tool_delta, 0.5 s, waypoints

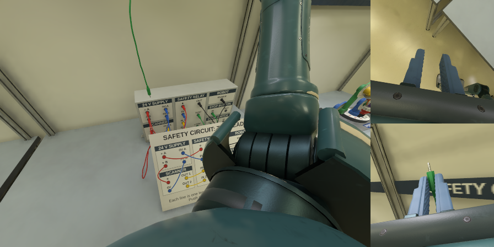R -171 -339 441, -71 -22 67, 69 -1 72, 10. L -505 218 -226, -35 90 28, 62 0 78, 25. Base. Head -52 40. Camera 583, 0 64 77, 100 0 0

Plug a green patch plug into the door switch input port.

R499502501500500500490 L500501500 B483454399 E500500
